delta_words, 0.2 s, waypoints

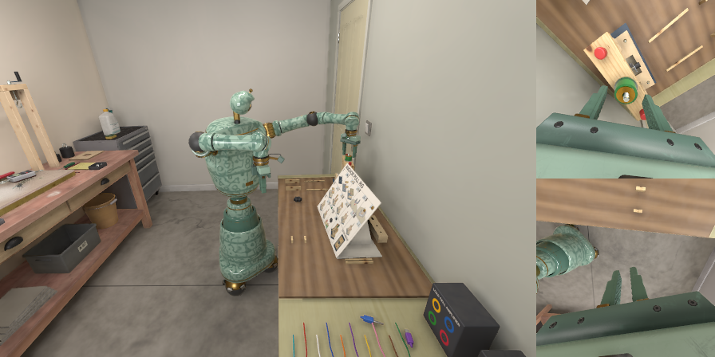R -46 490 974, 0 100 0, 28 0 -96, 17. L 473 516 1452, 1 100 1, -58 -1 81, 62. Base. Camera 765, -2 41 91, 100 5 0

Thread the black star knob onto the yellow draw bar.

R right 0 L up 3 B500500500
